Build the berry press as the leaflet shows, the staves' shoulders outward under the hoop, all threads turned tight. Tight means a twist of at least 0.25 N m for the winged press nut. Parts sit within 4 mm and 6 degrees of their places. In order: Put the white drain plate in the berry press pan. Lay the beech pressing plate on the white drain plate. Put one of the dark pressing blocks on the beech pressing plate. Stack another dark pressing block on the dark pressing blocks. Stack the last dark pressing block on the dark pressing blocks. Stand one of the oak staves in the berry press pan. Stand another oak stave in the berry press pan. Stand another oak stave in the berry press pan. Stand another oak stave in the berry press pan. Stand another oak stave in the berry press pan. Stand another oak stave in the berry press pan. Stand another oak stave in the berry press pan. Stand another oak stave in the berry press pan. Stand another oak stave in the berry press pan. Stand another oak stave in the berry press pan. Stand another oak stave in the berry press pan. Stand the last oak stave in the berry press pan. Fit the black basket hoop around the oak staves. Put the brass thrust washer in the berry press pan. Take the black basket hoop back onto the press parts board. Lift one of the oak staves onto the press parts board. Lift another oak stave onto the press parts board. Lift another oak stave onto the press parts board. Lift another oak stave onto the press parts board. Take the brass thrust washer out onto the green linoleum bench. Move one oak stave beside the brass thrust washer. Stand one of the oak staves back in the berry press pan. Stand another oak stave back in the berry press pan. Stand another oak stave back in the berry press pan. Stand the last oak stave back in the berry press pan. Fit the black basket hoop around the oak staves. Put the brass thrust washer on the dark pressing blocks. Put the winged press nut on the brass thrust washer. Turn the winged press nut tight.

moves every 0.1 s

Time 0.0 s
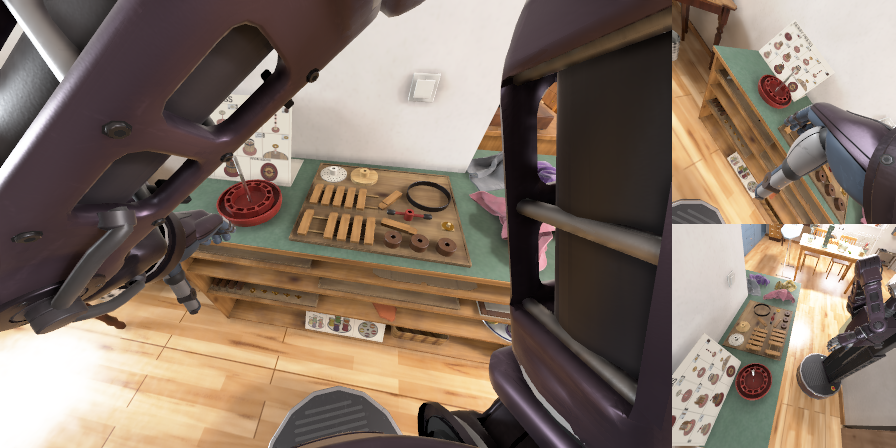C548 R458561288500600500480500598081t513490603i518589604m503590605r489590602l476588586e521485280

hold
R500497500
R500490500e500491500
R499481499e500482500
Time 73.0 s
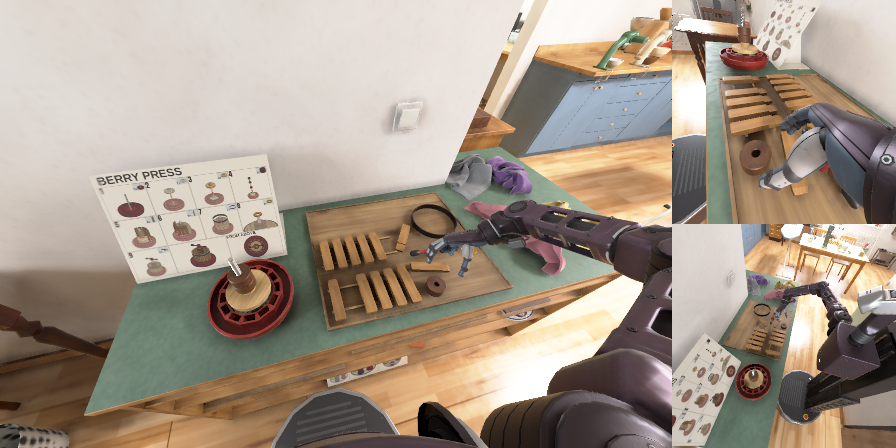C548 R572624330474587457414500551068t512499605i520579606m506579606r491534555l482533550e607555282

R494507491
R490513486e503507493
R489517483500500499500
R491520485
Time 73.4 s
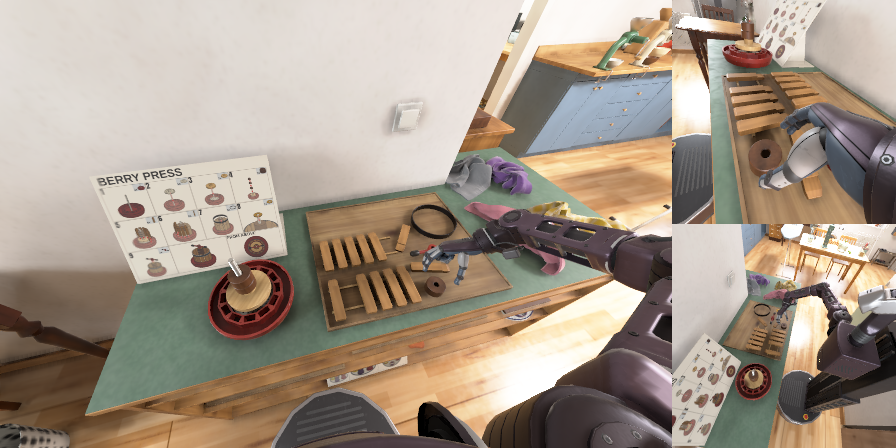C548 R569630326475587457414500551068t512499605i520579606m506579606r491534555l482533550e608558279

R493519490
R496515496
R498510499
R499505500
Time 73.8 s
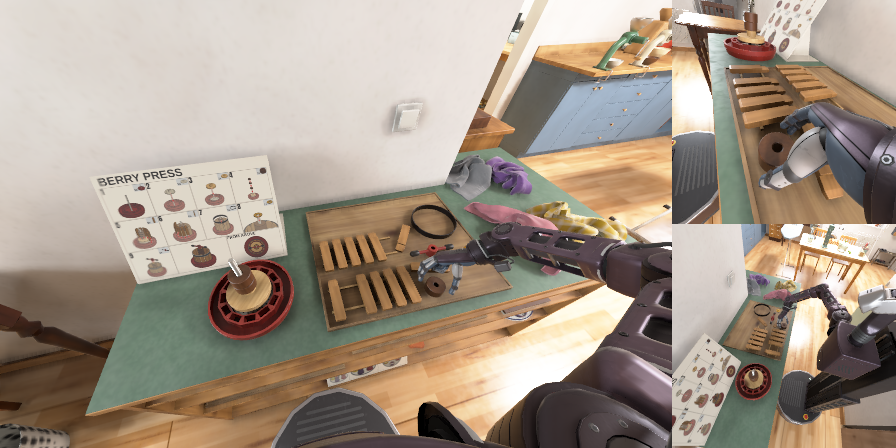C548 R568636324475587457414501551068t512499605i520579606m506579606r491534555l482533550e607560280

hold
hold
R499499499t500504500i500496500m500496500
hold
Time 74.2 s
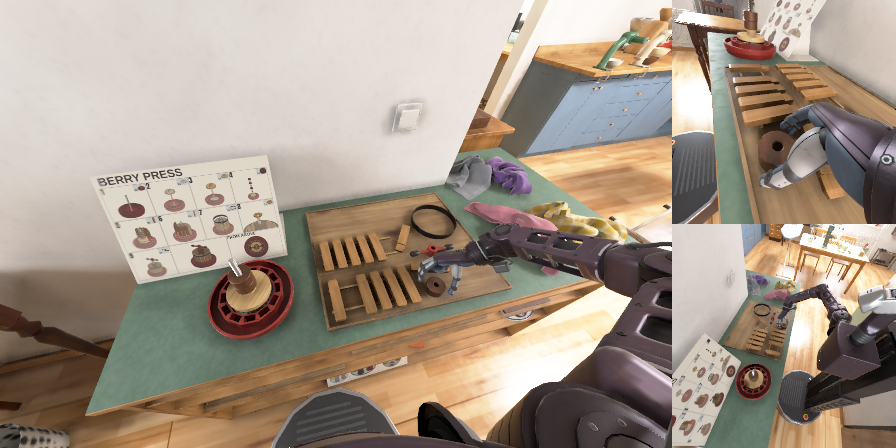C548 R568636324475587457414501551064t513501605i520577606m505577606r491534555l482533550e607560280

Rm500496500
Rt500503500i500497500m500495500
Rt500503500i500496500m500495500
Rt500503500m500495500
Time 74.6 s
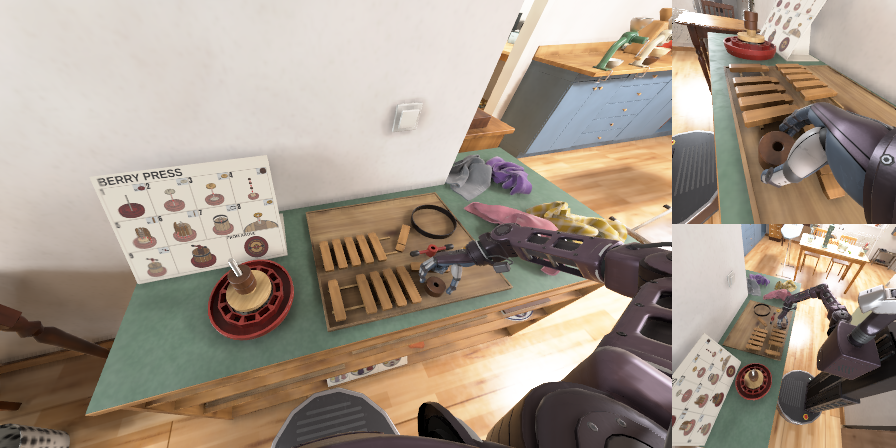C548 R568636324475587457414501551055t513505605i520573606m505571606r491534555l482533550e607560280

Rt500503500i500496500m500495500
Rt500503500i500496500m500495500
Rt500503500i500496500m500494500
Rt500504500i500496500m500494500
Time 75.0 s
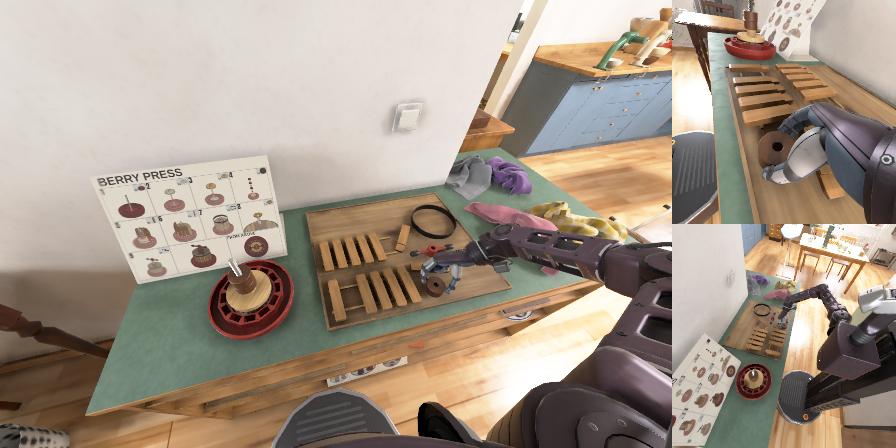C548 R568636324475587457414501551047t513508605i520568606m505565606r491534555l482533550e607560280

Ri500495500m500494500
Rt500499500i500495500m500500499
Ri500494500
Rt500503500i499498500m500496499
Rt501512499i499496499m500493499r500500498l500501498
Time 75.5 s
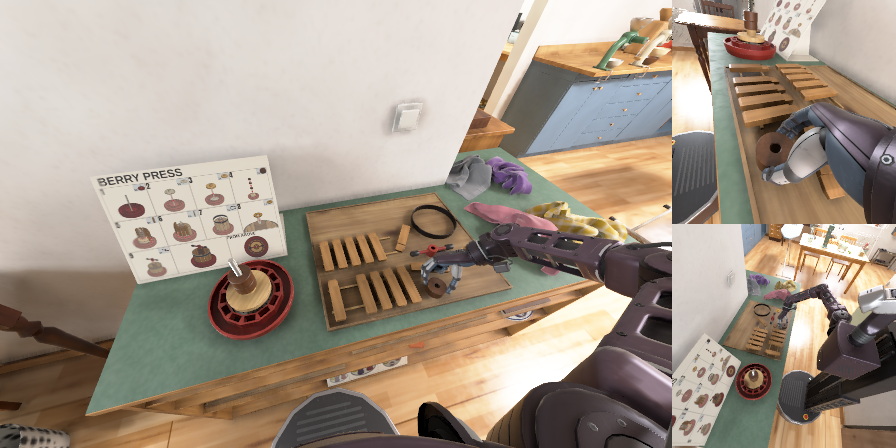C548 R568636324475587457414501551044t512506605i520563606m505563605r491534555l482533550e607560280

Rt501520498i499494499m500490498l501500498
Rt501521497i499492498r500500497l501500498
R499494500t501521497i499491498m499489497l501500498
R499487499i499490498r500500498
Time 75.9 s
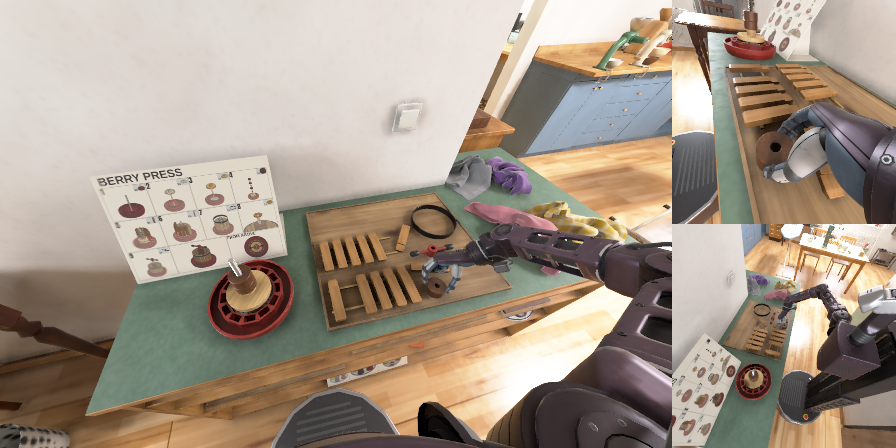C548 R568636324475587457414501551041t513509605i520563605m505562605r492534553l482533548e607560280

R499476499r500500498l500500498
R499469499r500500498l500500498
R499469500
R499476500r500500498l500501498
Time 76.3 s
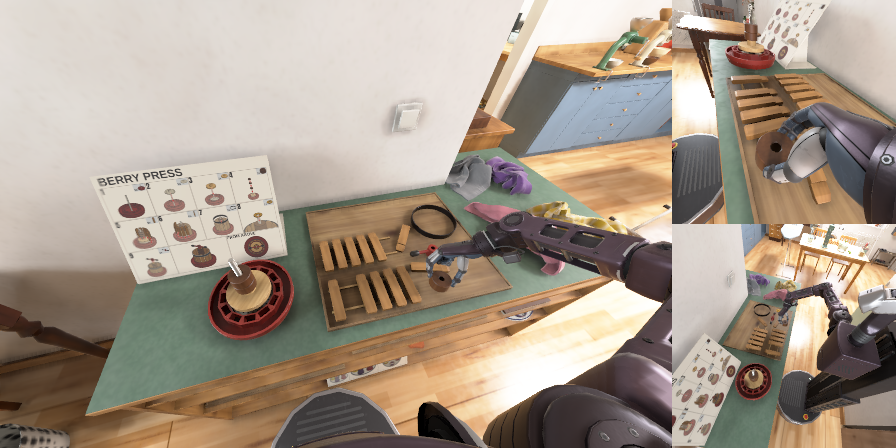C548 R568626324475587457414501551040t513509605i520563605m504561605r492533550l482533545e610556276

R499487500
hold
Rr500501499l500501499
hold
hold
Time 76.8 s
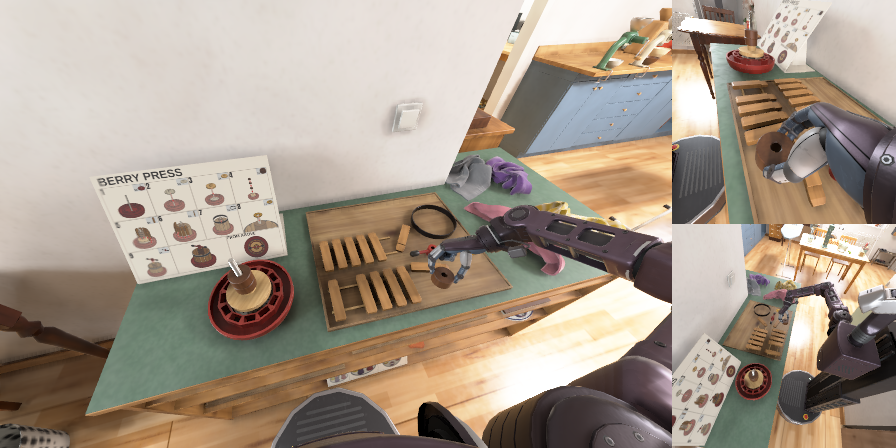C548 R568623324475587457414501551040t513509605i520563605m504561605r492534548l482535543e610556275

R495493499
R491486499500501500500t500520497m501490497r500501499
R480478498500502500500
R468474497500504500500
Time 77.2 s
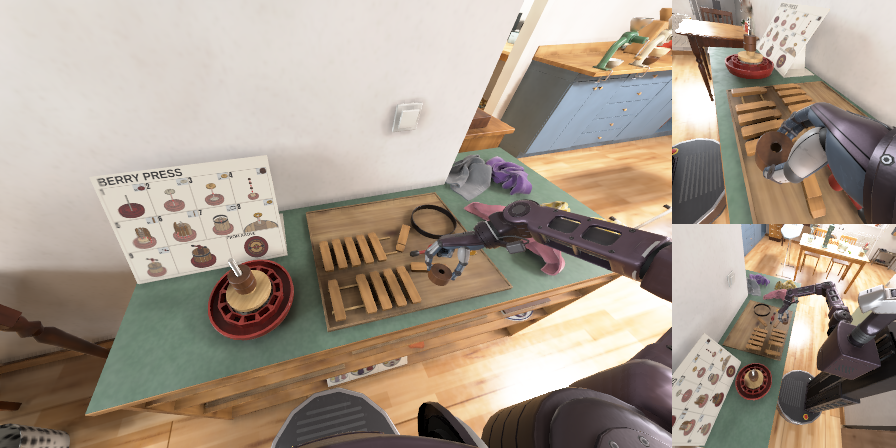C548 R563617323474587457415501553040t512509605i520563605m505561605r492535548l482535543e611555273

R452473497500506500500
R441474497501507500500
R433477496501508500500
R430480495500509500500
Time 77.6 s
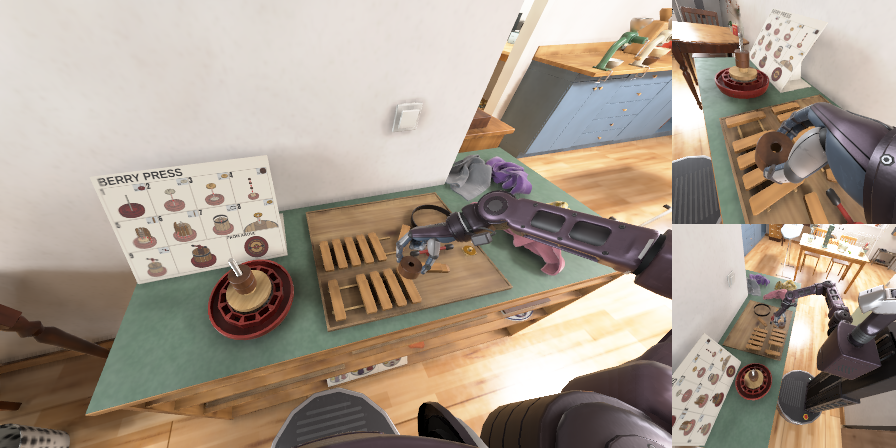C548 R541608322471587461421501561040t512509605i520563605m505561605r492535548l482535543e611553274

R429482495500509501500
R428482495501509501500
R427482495501510501500
R427482495501510500500
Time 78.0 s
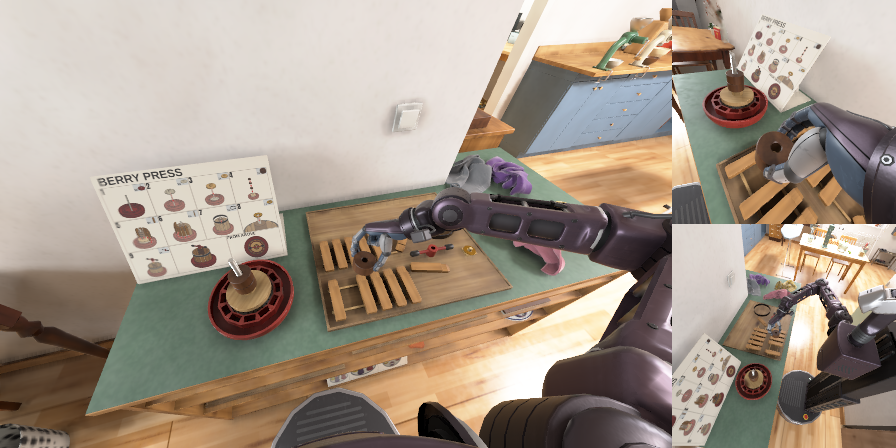C548 R513601320466587465429500570040t512509605i520563605m506561605r492535548l482535543e604552286

R428482495500509500500e457471550
R428482495500509500500
R428482495501509500500
R427482495501510500500t502520497m499489496r500501499
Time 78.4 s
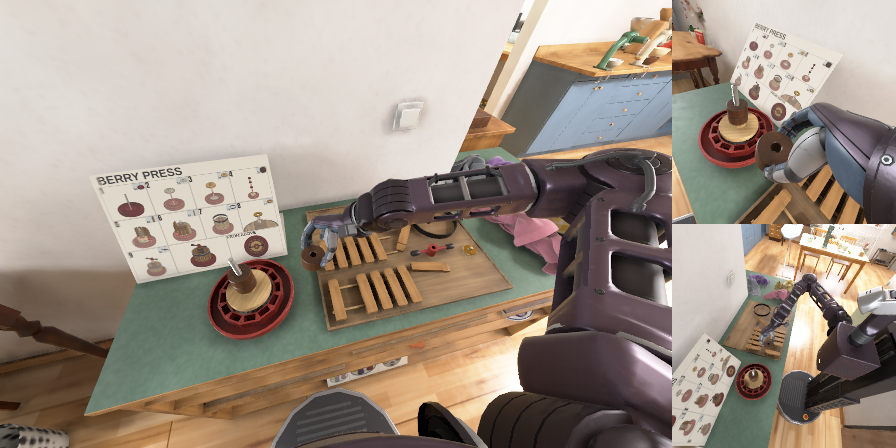C548 R486593318463588470437500578040t512509605i520563605m505561605r492535548l482535543e586542305

R428482495501510501500
R429483496500510501500e430494531
R432485496500510500500
R438488496501509500500
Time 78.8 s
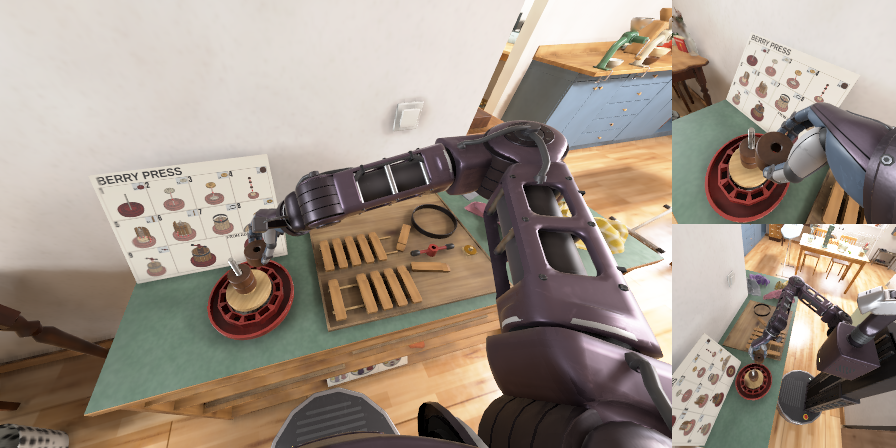C548 R463588317460588474446500584040t512509605i520563605m505561605r492536547l482535543e560540317

R450493496501507500500
R465498497501505500500
R480502499
R491504499
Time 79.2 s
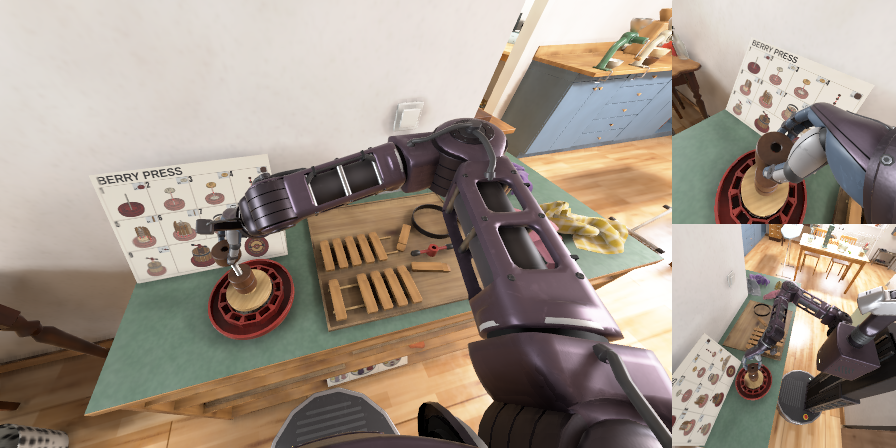C548 R448587316458588478452500588040t512509605i520563605m504561605r492536547l482535543e544540320

hold
hold
hold
hold
R500502500
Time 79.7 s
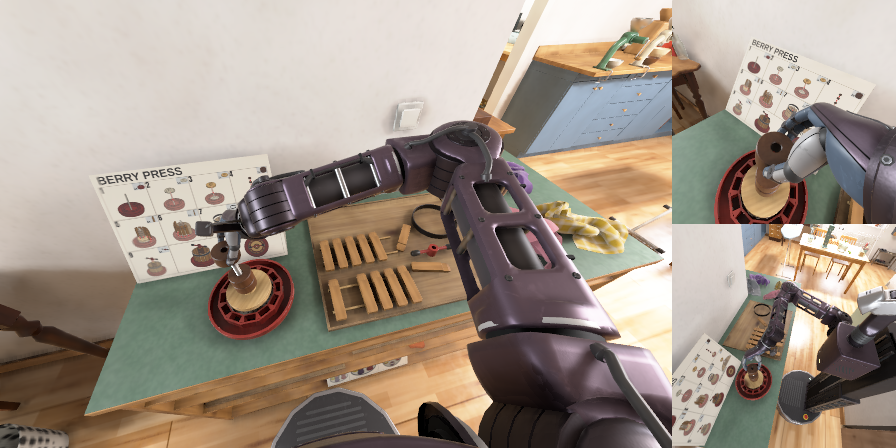C548 R447587316458588478452499588040t512509605i520563605m504561605r492536547l482535543e543541320

R500504501
R500505501
R500505500
R500505499
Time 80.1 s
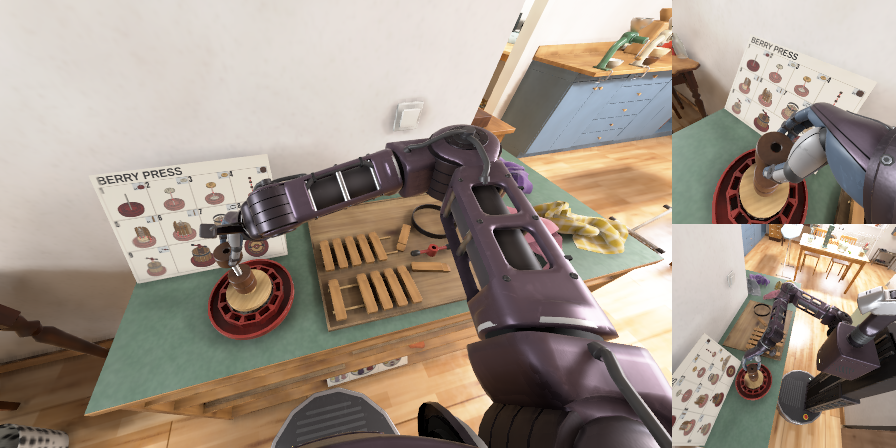C548 R448589316458588478452499588040t512509605i520563605m504561605r492536547l482535543e543542320

R499505498
R499500499
R499499499
hold
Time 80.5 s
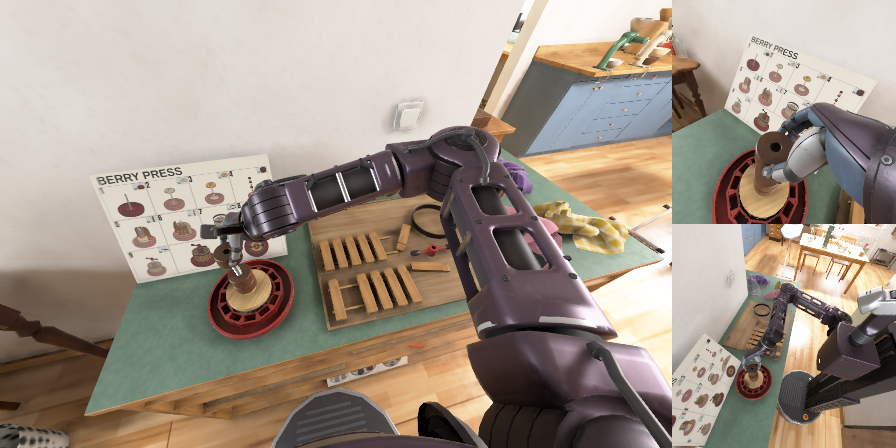C548 R448589316458588478452499588040t513509605i520563605m504561605r492536547l482535543e543543320

hold
Rt499520497m501490497
hold
hold
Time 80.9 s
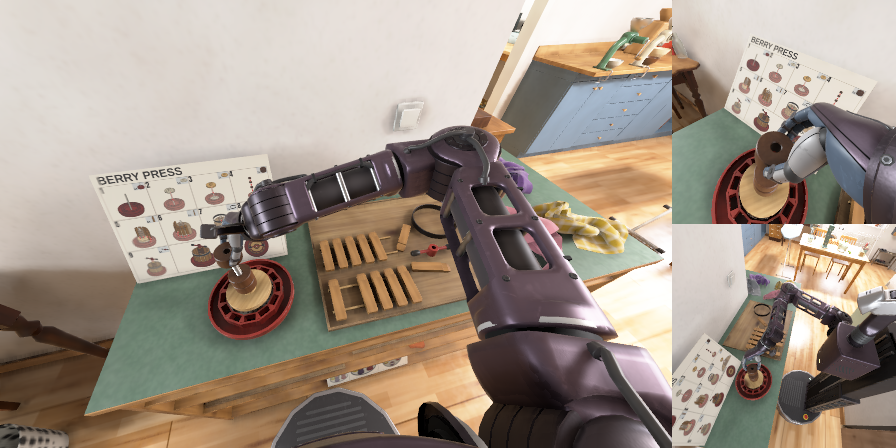C548 R448589316458588478452499588040t512509605i520563605m505561605r492536547l482535543e543543320

R499498498
R499495498
R499495498501501500500
hold
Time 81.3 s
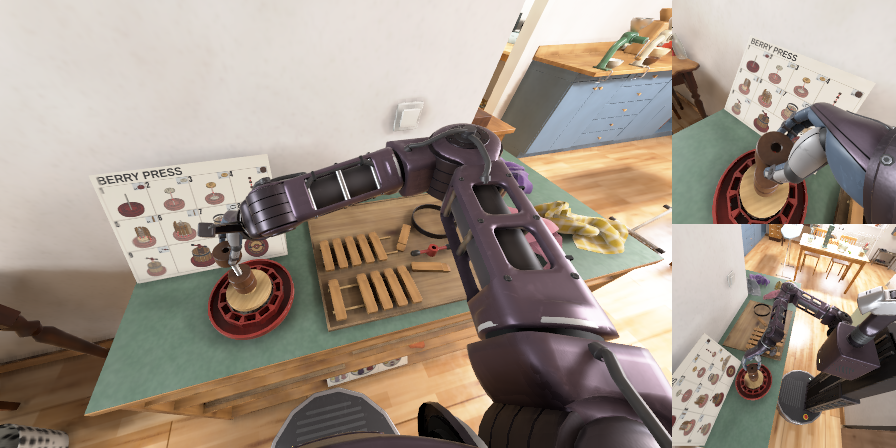C548 R448588316458588478453499588040t511509605i520563605m505561605r492536547l482535543e543542320

hold
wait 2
R499500499500499499500t502520497m500489496
R499500499501499498500
R499502499
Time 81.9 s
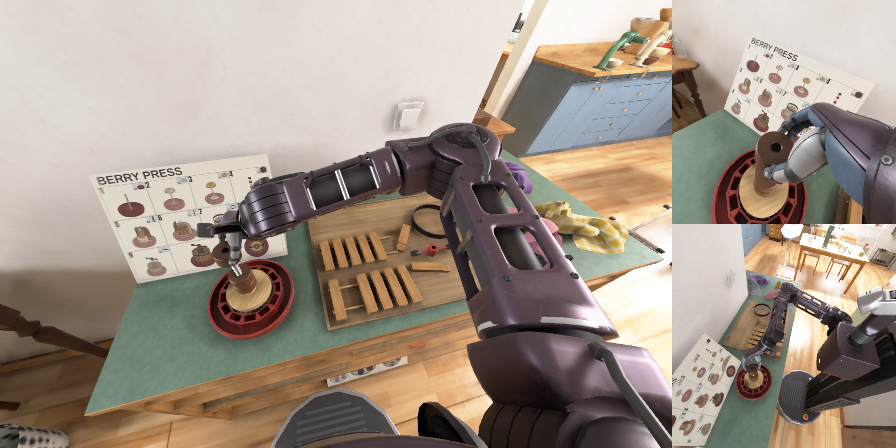C548 R448588316459589479452499588040t512509605i520563605m505561605r492536547l482535543e543542320

R499504499
R499505499
R499505499
R499506498
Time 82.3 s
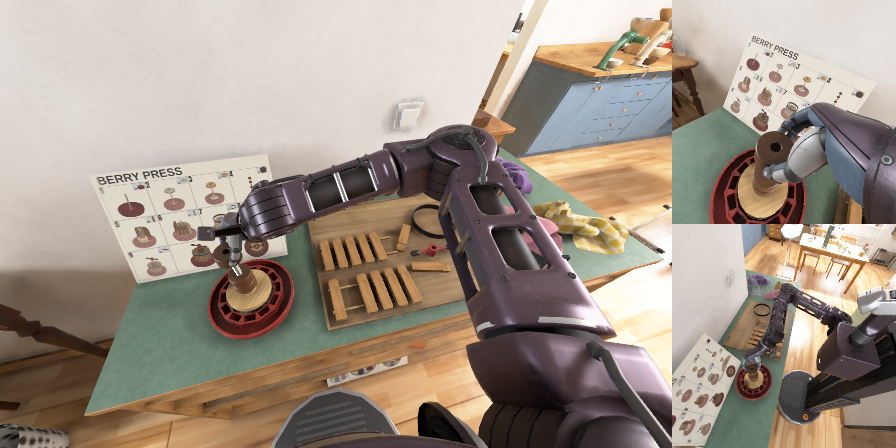C548 R447589316459589479452499588040t513509605i520563605m505561605r492536547l482535543e542542320

R499499499
hold
hold
hold
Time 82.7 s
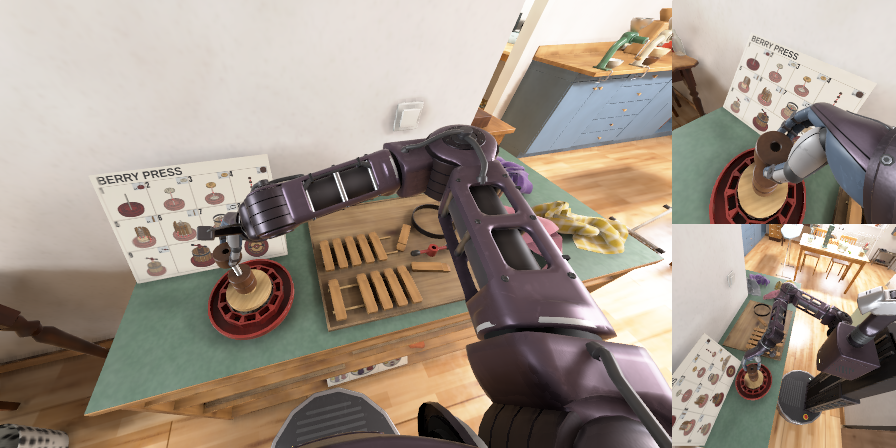C548 R448589316459589479452499588040t512509605i520563605m505561605r492536547l482535543e543542320

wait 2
R500500498
R500501498
hold
R499502499
R499502499
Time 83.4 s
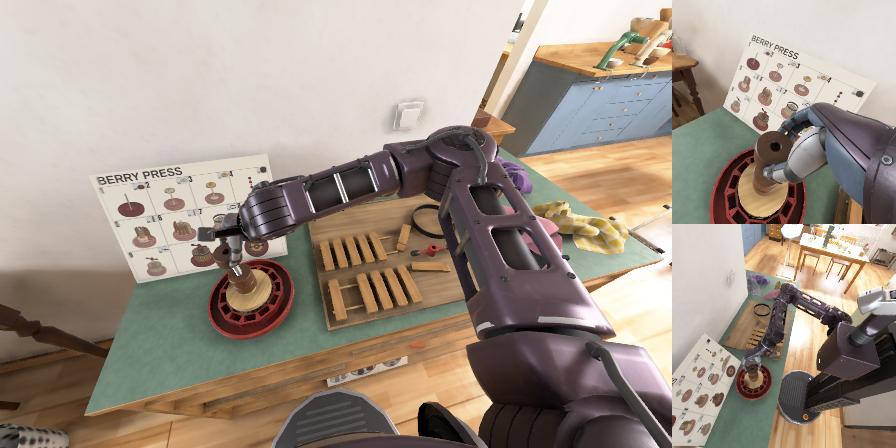C548 R448590316459589479452499588040t512509605i520563605m505561605r492536547l482535543e543543320

R499502499
R499502499
hold
R499501499
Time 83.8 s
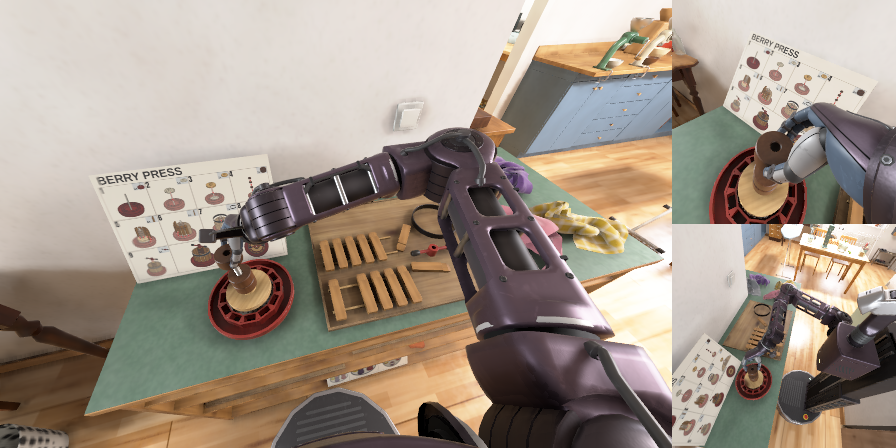C548 R448591316459589479452499588040t512509605i520563605m505561605r492536547l482535543e543543320

R499501499
R499502499
R499502499t502520497
R499502499
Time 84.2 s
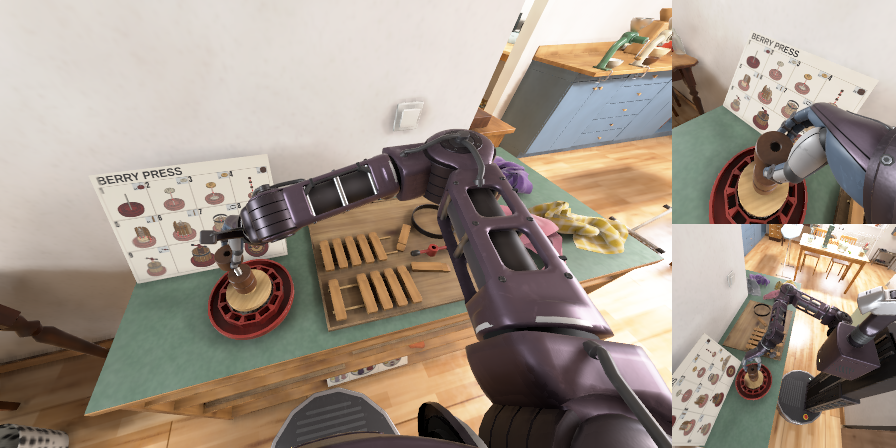C548 R448591316459589479452499588040t512509605i520563605m505561605r492536547l482535543e542544320

hold
R499502499
hold
R499502499
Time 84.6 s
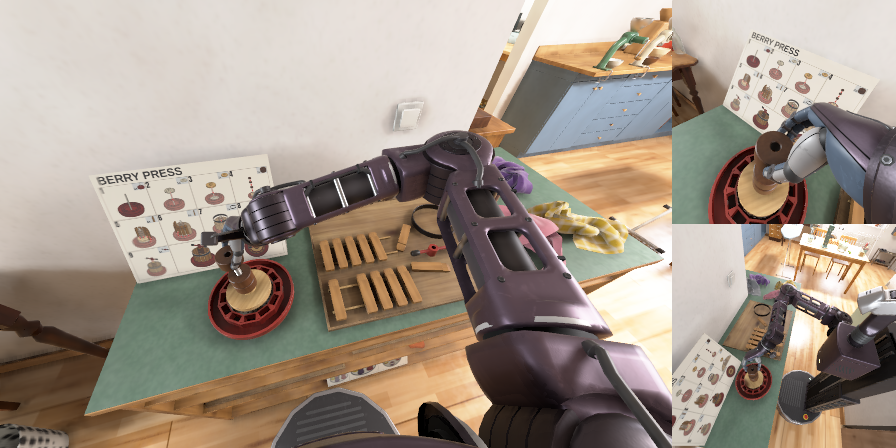C548 R448592316459589479452499588040t513509605i520563605m505561605r492536547l482535543e542544320

R499502499
R499502499
R499502499
hold
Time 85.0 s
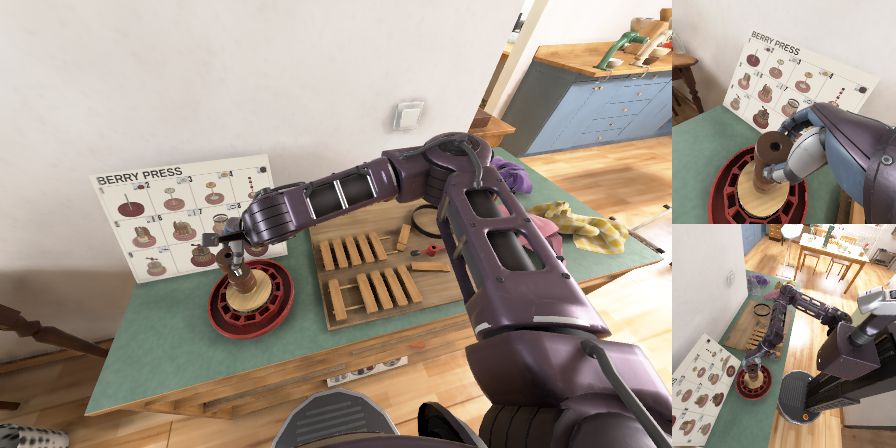C548 R448593316459589479452499588040t513509605i520563605m505561605r492536547l482535543e542545320

R499502499
hold
R499502499
hold
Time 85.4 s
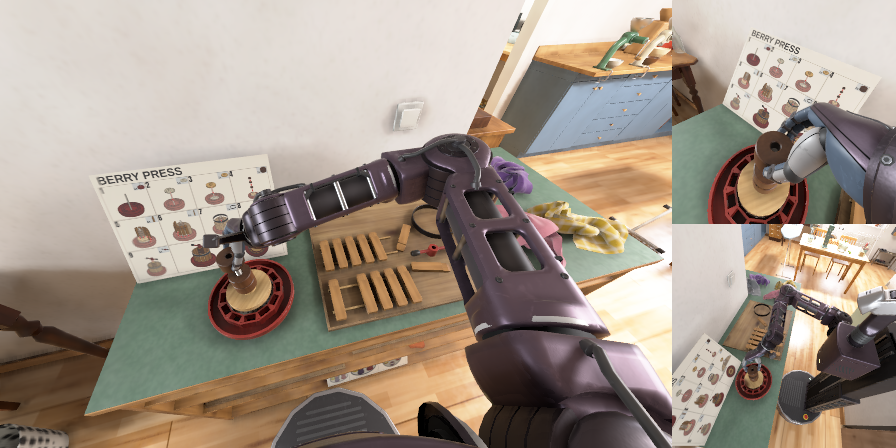C548 R448593316459589479452499588040t513509605i520563605m505561605r492536547l482535543e542546320

R499502499
hold
R499502499
R499502499
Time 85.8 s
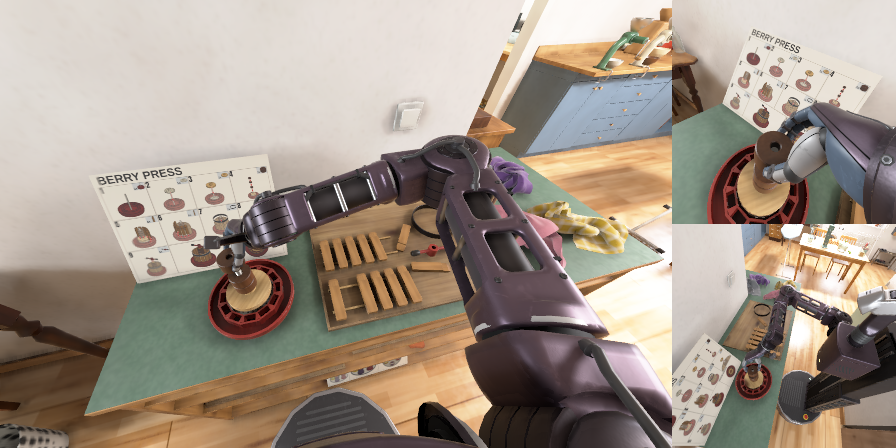C548 R448594316459589479452499588040t513509605i520563605m505561605r492536547l482535543e542546320

hold
R499502499
hold
R499502499
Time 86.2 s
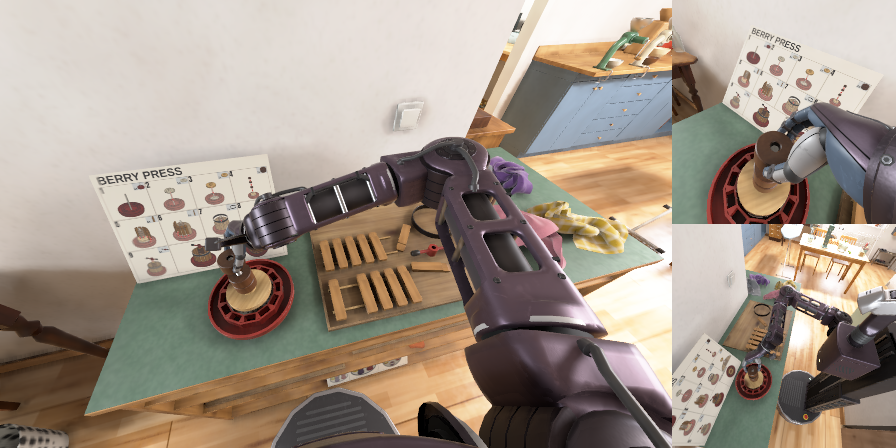C548 R448595316459589479452499588040t513509605i520563605m505561605r492536547l482535543e542547320

hold
R499502499
hold
R499502499
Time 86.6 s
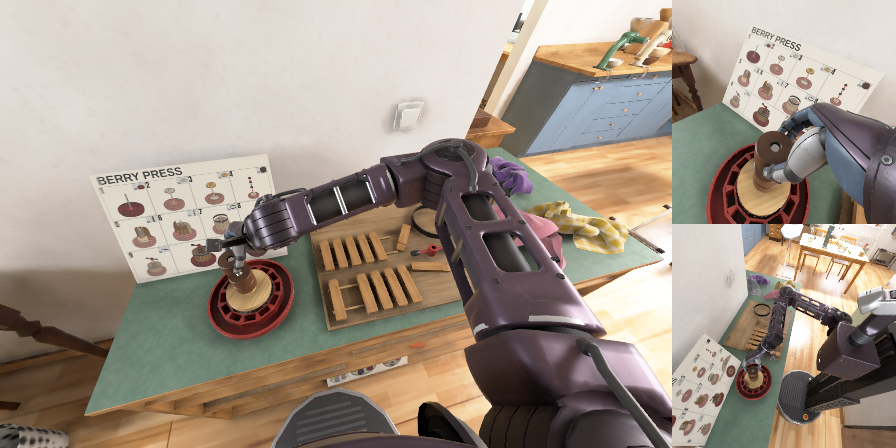C548 R448596316459589479452499588040t513509605i520563605m505561605r492536547l482535543e542547320

R499502499
R499502499
R499501499
R499501499
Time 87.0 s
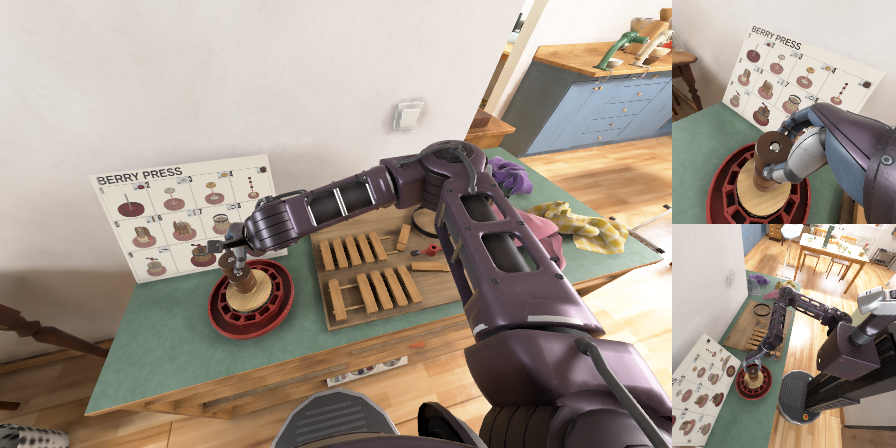C548 R448596316459589479452499588040t513509605i520563605m505561605r492536547l482535543e542548320

R499502499
R499502499
R499502499
hold
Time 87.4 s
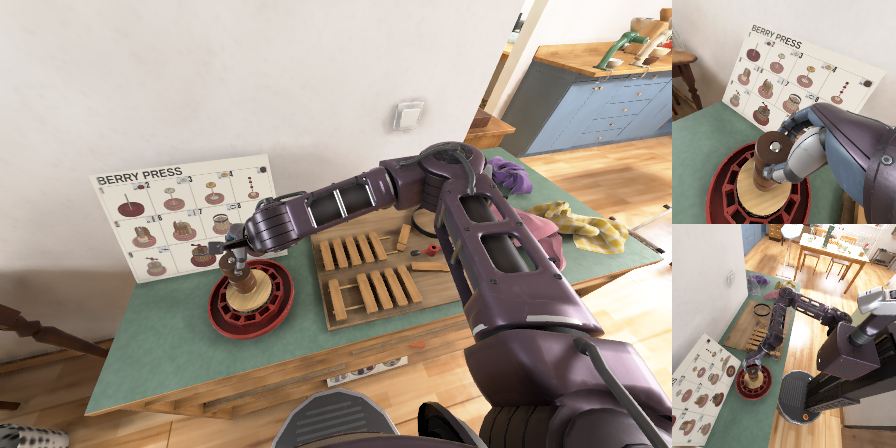C548 R448597316459589479452499588040t513509605i520563605m505561605r492536547l482535543e542549320

R499502499
hold
R499502499
hold
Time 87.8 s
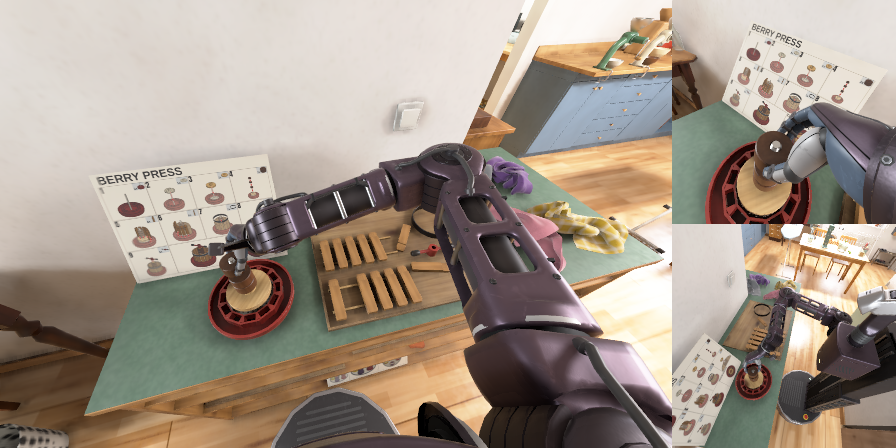C548 R448598316459589479452499588040t513509605i520563605m505561605r492536547l482535543e542549320

R499502499
R499502499
R499502499
R499502499
